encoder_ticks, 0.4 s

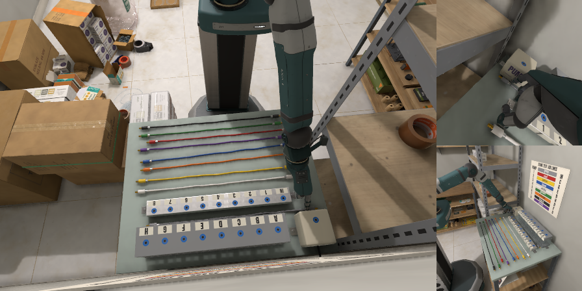R joints -20 63 84 1 17, 653 238 36, -13 14 -98, 99 11 -12, 39, tips 18 26 106, 23 118 119, 6 44 74. Torso joints 707. Base. Camera 884 -10 827, -44 -3 -90, -1 100 -3
1825,2767,3007,2062,2240,39,18,26,106,23,118,119,6,44,74,707,0,0,2048

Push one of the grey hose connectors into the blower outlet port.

1827,2798,2973,2065,2242,41,17,26,107,23,124,114,6,44,74,707,0,0,2048
